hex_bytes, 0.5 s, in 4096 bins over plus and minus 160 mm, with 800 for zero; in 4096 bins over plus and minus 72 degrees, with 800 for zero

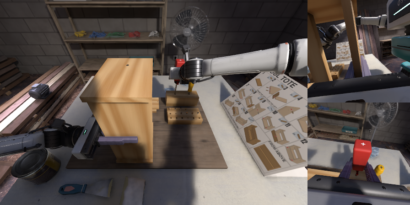R 129 329 563, -1 57 82, 100 1 1, 42. L -63 338 203, 100 -2 0, 0 0 -100, 15. Base. Head 0 43. Camera 528, 0 68 73, 100 0 0

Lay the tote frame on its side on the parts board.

68C8078FC800800800C08800800800800800800FFF800800800800800
